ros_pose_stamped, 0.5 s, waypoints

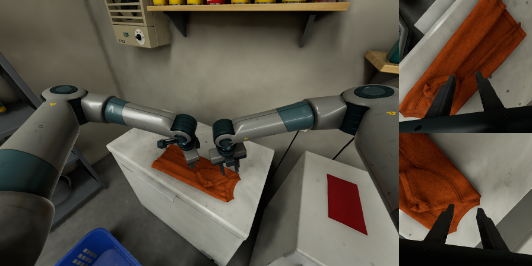R 534 -63 93, 18 -20 -96, 26 -94 24, 48. L 549 117 110, 29 2 -96, 83 49 26, 42. Base. Head 9 40. Camera 141 14 631, 75 11 -65, 15 -99 0
right_pose: {position: {x: 0.5335, y: -0.0628, z: 0.0930}, orientation: {x: 0.981, y: 0.140, z: 0.074, w: 0.112}}
right_gripper: {position: 0.0476}
left_pose: {position: {x: 0.5487, y: 0.1167, z: 0.1103}, orientation: {x: 0.496, y: 0.856, z: 0.082, w: 0.123}}
left_gripper: {position: 0.0425}
base: {forward: 0.0000, left: 0.0000, turn_left: 0.000}
head: {pan: 0.150, tilt: 0.699}

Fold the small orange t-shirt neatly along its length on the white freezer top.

right_pose: {position: {x: 0.5647, y: -0.1046, z: 0.0734}, orientation: {x: 0.994, y: -0.105, z: 0.016, w: 0.027}}
left_pose: {position: {x: 0.4931, y: 0.0146, z: 0.1035}, orientation: {x: 0.262, y: 0.964, z: 0.022, w: 0.035}}
left_gripper: {position: 0.0455}
head: {pan: 0.152, tilt: 0.698}
